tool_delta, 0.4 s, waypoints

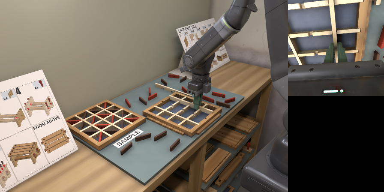R 220 534 943, 0 100 0, 66 1 75, 7. Base. Camera 575, -1 46 89, 100 1 0

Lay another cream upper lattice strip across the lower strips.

R499500505500500500493
